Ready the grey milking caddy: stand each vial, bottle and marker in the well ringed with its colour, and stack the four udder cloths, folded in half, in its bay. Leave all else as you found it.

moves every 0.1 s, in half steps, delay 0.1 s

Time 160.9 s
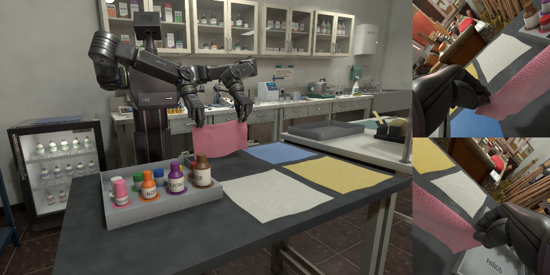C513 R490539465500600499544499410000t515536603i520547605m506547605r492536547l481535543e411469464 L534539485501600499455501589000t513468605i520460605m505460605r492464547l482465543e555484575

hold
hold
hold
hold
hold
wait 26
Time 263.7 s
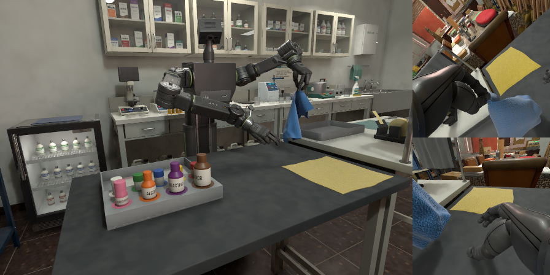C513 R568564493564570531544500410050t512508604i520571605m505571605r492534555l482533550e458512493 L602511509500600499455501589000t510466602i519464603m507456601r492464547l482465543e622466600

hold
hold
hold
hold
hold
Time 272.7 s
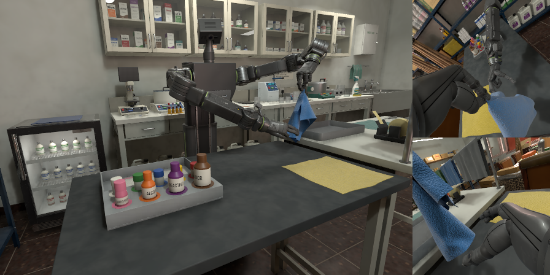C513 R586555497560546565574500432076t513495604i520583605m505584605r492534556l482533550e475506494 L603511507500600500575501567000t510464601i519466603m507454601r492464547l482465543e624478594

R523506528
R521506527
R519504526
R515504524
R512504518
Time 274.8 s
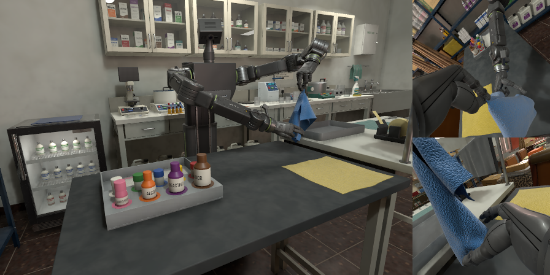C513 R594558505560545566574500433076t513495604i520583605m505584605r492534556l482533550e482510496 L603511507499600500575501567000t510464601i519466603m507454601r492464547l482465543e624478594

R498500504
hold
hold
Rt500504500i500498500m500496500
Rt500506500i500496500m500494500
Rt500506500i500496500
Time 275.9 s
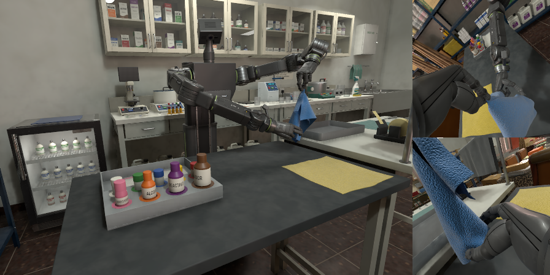C513 R594558506560545566574500433057t513505604i520576606m505574605r492534556l482533550e482511497 L603511507499600500575501567000t510464601i519466603m507454601r492464547l482465543e624478594

Rt500505500i500496500m500495500
Rt500505500i500496500m500495500
Rt500504500i500496500m500495500
Rt500504500i500496500m501495500
Rt500504500i500495500m501496500
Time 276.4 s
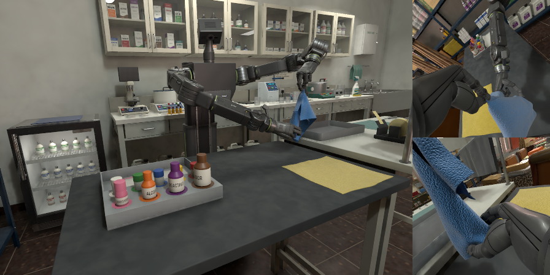C513 R594558506560545566574500433043t513512604i520570606m505566605r492534556l482533550e482511497 L603511507499600500575501567000t510464601i519466603m507454601r492464547l482465543e624478594

Rt500504500i500495500m500496500
Rt500504500i500495500m500496500
Rt500504500i500495500m500496500
Rt500504500i500494500m500496500
Rt500504500i500494500m500496500
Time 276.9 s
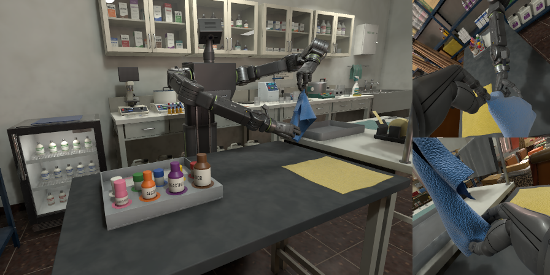C513 R594558506560545566574500433031t513518604i520563606m505560605r492534556l482533550e482511497 L603511507499600500575501567000t510464601i519466603m507454601r492464547l482465543e624478594

Rt500504500i500494500m500496500
Rt500504500i500494500m500496500
Rt500504500i500494500m500496500
Rt500504500i500494500m500496500
Rt500504500i500494500m500496500
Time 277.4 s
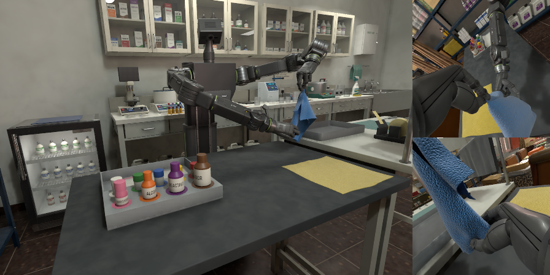C513 R594558506560545566574500433017t513523605i520553606m505554605r492534556l482533550e482511497 L603511507499600500575501567000t510464601i519466603m507454601r492464547l482465543e624478594

Rt500505500i500494500m500496500
Rt500505500i500494499m500495500
Rt500505500i500493499m500495500
Rt500505500i500494499m500495500
Rt500505500m500495500
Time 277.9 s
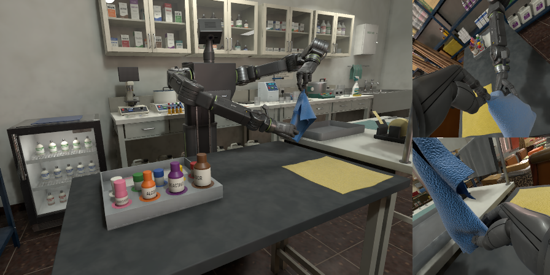C513 R594558506560545566574500433003t513530605i520544605m505547605r492534556l482533550e482511497 L603511507499600500575501567000t510464601i519466603m507454601r492464547l482465543e624478594

Rt500506500i500495499m500495500
Rt500508500m500494500
Rt500505498i499497499m500496499
Rt501522492i496491496m498489494r500500499l501500499
Rt503538483i493484492m497481489r500500497l501500498
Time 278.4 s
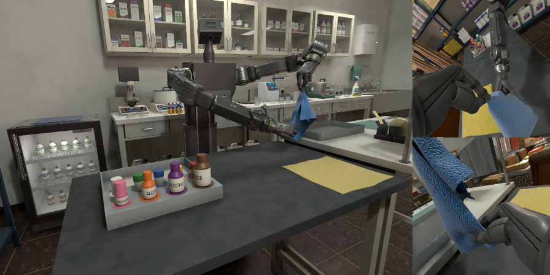C513 R594558506560545566574500433000t513530607i522542605m506544608r492534556l482533550e482511497 L603511507499600500575501567000t510464601i519466603m507454601r492464547l482465543e624478594

Rt506547475i491480489m497477485
Rl501500498
Rt506545474r500500498l500500498
Rr500500498
Rr500500498l500500498
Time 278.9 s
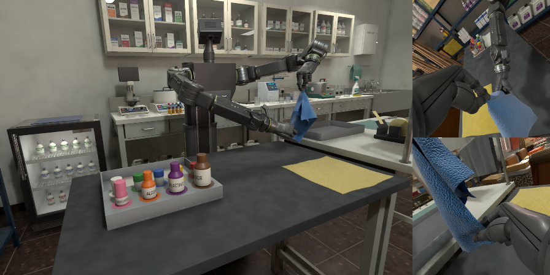C513 R594558506560545566574500433000t513532606i522541605m506544608r492534552l483533547e482511497 L603511507499600500575501567000t510464601i519466603m507454601r492464547l482465543e624478594

Rr500500498
Rr500500498l500501498
Rr500500498
Rr500501498
Rl500501499
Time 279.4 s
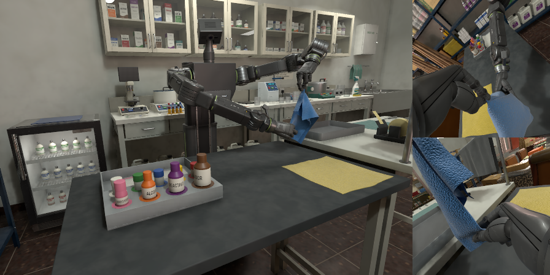C513 R594558506560545566574500433000t512532606i522541605m506544608r492534549l482534544e482510497 L603512507499600500575501567000t510464601i519466603m507454601r492464547l482465543e624478594

hold
Rr500501499l500501499
hold
hold
Rr499501499
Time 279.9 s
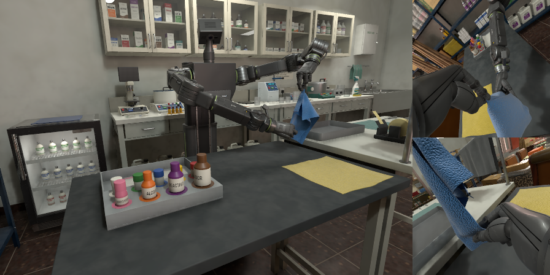C513 R594558506560545566574500433000t512532606i521541605m506544608r492535548l482535543e482511497 L603511507499600500575501567000t510464601i519466603m507454601r492464547l482465543e624478594

hold
hold
hold
hold
hold
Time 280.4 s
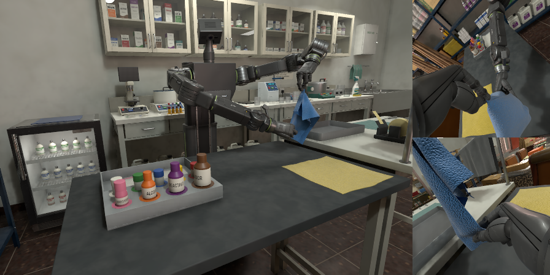C513 R594558506560545566574500433000t512532606i521541605m506544608r491536547l482535543e482511497 L603511507499600500575501567000t510464601i519466603m507454601r492464547l482465543e624478594

hold
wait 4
R496498500499500502500 L497500501500498500500
R491496500498502504500 L497500503500496500500
R487494499496502505500 L497502503500492500500
R484492497494504508500 L496504505500488500500
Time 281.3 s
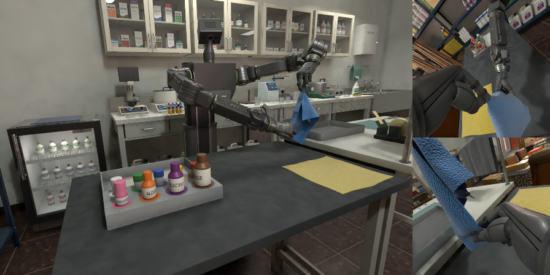C513 R594558506560546566574500433000t512532606i521541605m506544608r491536547l482535543e482510496 L603512507499600500574501568000t510464601i519466603m507454601r492464547l482465543e625478594

R480490496491504511500 L496506505500482500500
R478488495490504513500 L495508507500480500500
R474486495486506516500 L495508507500476500500
R468486493486506518500 L495510507500474500500
R466486492485508520500 L495512507500470500500
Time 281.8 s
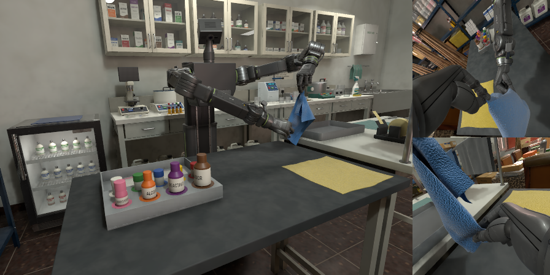C513 R590557504557556560571502430000t512532606i521541605m506544608r491536547l482535543e480503495 L603514508499600500564501577000t510464601i519466603m507454601r492464547l482465543e625478597

R466484492485508520500 L495512507500470500500
R466484492484508521500e507418503 L497512507500470500500
R466484492484506521500 L497512507500470500500
R466484492484506521500 L497512507498470499500e501490518
R466484492484508521500 L497510507498470499500
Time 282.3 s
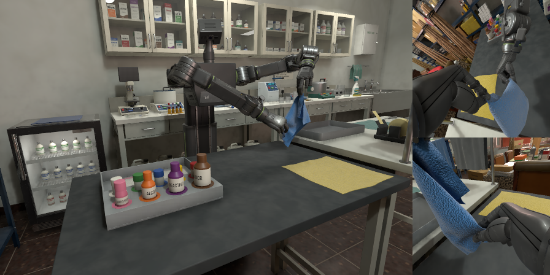C513 R583554502551570550567504426000t512532606i521541605m506544608r491536547l482535543e479489494 L602517509499600500545501589000t510465601i519465603m507454601r492464547l482465543e626478602

R466484492484508521500 L494512508500470500500
R468482493484508521500e515432520 L494512508500470500500
R470482493484508521500e513436521 L495512507500470500500
R468480493484508521500e509444519 L497512507500470500500
R468480493484508521500e507450518 L495512507500470500500
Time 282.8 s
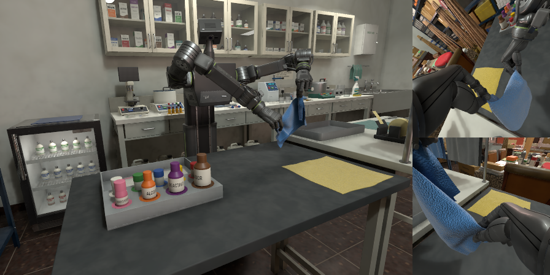C513 R576551499543582538562504421000t512533606i522541605m506544608r491536547l482535543e481474497 L602519510499600499525501597000t510465602i519465603m507454602r492464547l482465543e626476605

R469480495484508521500e505456518 L495512507501470498500
R469480495484508521500e503460517 L495512507501468498500
R471478496484508521500e502466514 L495512507501470498500
R472476494484506521500e499470513 L496512509500470500500
R473476497486506522500e498478510 L497512507498470499500
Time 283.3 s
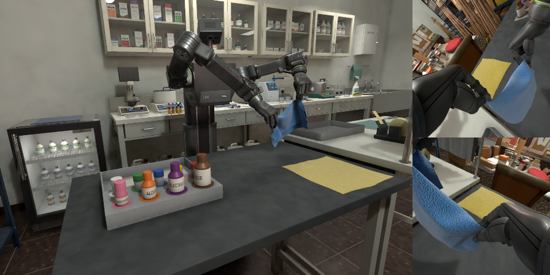C513 R570547497531591526556504417000t512533606i522541605m506545608r491536547l482535543e481465500 L602522512500600500503500600000t509464601i519465603m507454602r492464547l482465543e626475606

R473476497484508521500e495484507 L497512507498470499500
R473476497485508520500e495492502 L495512507500470500500
R473474497485508520500e495492502 L495510507500470500500
R476474496485508520500e496496500 L495512507500470500500
R475474498484508521500e498498499 L497512507500470500500t508475485
